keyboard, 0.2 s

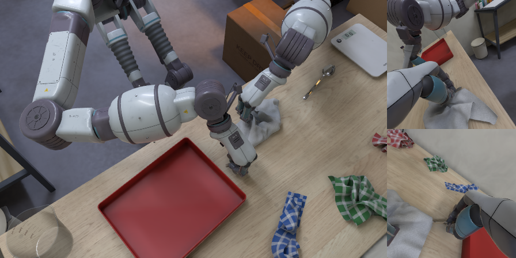R 125 915 413, -2 100 3, 61 3 -79, 0, tips 22 46 153, 30 64 154, 7 58 149. L 179 911 592, 0 100 -2, 72 1 69, 0, tips 23 -64 149, 30 -75 155, 5 -70 154. Base. Camera 1790, 0 87 50, 100 0 0

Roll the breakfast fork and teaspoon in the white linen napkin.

-
